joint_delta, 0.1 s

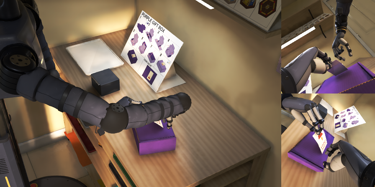R joints 69 29 -86 59 114 -60 -75, 598 -131 137, 0 0 -100, -1 100 0, 24, tips 15 27 124, 23 67 125, 7 67 125, -10 40 66, -22 39 60. L joints 7 0 -59 81 -97 -60 101, 505 -64 152, 88 1 -48, -48 -1 -88, 0, tips 15 -43 124, 23 -53 125, 6 -54 125, -10 -42 56, -22 -42 51. Torso joints 826. Base. Camera 264 -1206 1178, 16 77 -62, 98 -20 0

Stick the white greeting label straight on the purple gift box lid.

Rt500500500i500500500m500500500r500500500l500500499 L501500498490497498510500t501488496i498507497m499506497r499500501l501501501 B500500500
